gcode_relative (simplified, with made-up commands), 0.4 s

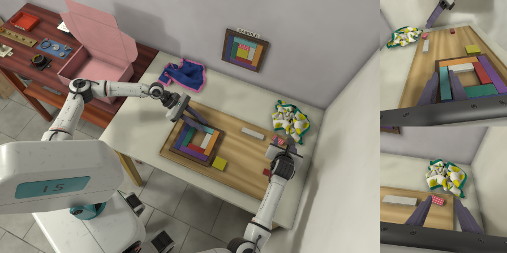R 781 -239 73, 70 28 -66, 37 -93 0, 62. L 596 67 47, 33 -78 -54, -92 -39 0, 30. Base. Camera 162 -316 1131, 32 34 -89, 74 -68 0

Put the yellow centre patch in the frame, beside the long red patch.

T1 G91 G1 X14.4 Y28.5 Z-12.2 A0.0 B0.1 C-11.2 S62.4
T2 G91 G1 X-16.8 Y-41.3 Z20.7 A1.8 B0.7 C-0.5 S61.9
